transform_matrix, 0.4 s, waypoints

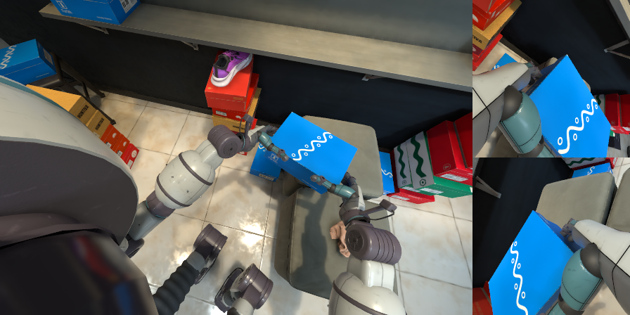R 587 -86 624, 35 90 -28, 69 -44 -57, 119, tips 22 -44 130, 30 160 130, 6 161 131. L 591 86 630, 35 -89 -29, -71 -45 55, 119, tips 21 44 130, 30 -159 131, 5 -160 131. Base. Head 37 65. Camera 226 37 1208, 33 26 -91, 61 -79 0
right matrix: 0.630 0.695 0.346 0.587 -0.002 -0.445 0.896 -0.086 0.776 -0.565 -0.279 0.624; gripper: 0.119; thumb: 0.022 -0.044 0.130; index: 0.030 0.160 0.130; middle: 0.006 0.161 0.131
left matrix: 0.617 -0.706 0.347 0.591 -0.012 -0.450 -0.893 0.086 0.787 0.547 -0.286 0.630; gripper: 0.119; thumb: 0.021 0.044 0.130; index: 0.030 -0.159 0.131; middle: 0.005 -0.160 0.131
base: 0.000 0.000 0.000
head: 0.653 1.136

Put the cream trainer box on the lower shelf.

right matrix: 0.622 0.737 0.263 0.583 0.001 -0.337 0.941 -0.065 0.783 -0.586 -0.210 0.629; index: 0.032 0.149 0.137; middle: 0.008 0.132 0.142
left matrix: 0.616 -0.742 0.267 0.588 -0.008 -0.345 -0.939 0.065 0.788 0.576 -0.218 0.633; index: 0.029 -0.149 0.137; middle: 0.007 -0.133 0.142
base: 0.000 -0.003 0.009
